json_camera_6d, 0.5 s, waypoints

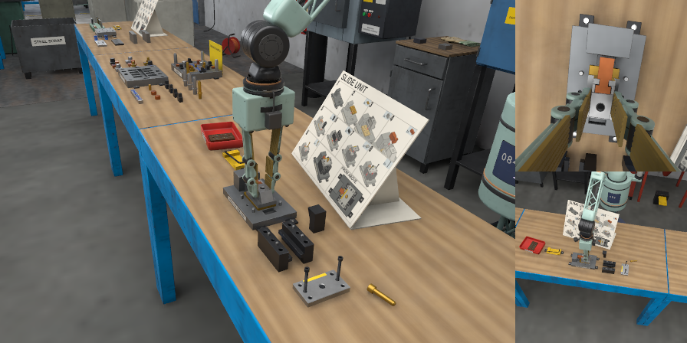R 10 32 1021, -1 88 47, 90 -19 39, 32. Camera 580, 1 -88 -47
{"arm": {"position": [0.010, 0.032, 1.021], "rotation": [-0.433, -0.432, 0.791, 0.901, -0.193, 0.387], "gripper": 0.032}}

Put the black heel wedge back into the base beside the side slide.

{"arm": {"position": [0.009, 0.032, 1.021], "rotation": [-0.433, -0.433, 0.791, 0.901, -0.193, 0.387], "gripper": 0.044}}
